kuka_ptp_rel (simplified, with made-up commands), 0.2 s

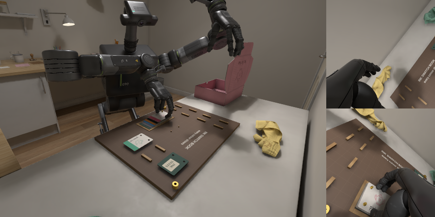R joints 121 19 -91 126 63 -85 90, 443 31 801, 2 -1 -100, 94 33 1, 43, tips 14 17 124, 24 74 125, 7 77 126, -10 42 56, -22 42 51. L joints 148 45 -85 94 93 -97 50, 542 210 1067, 0 0 -100, -100 0 0, 96, tips 15 12 123, 21 -106 124, 4 -106 125, -13 -107 122, -28 -104 102. Torso joints 94. Camera 1016 -289 1121, -79 44 -42, 47 88 4

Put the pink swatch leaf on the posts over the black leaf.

R: PTP_REL {A1 -0.17, A2 -0.13, A3 -0.15, A4 -0.01, A5 -0.26, A6 0.01, A7 0.14}
R: GRIP(27.8)
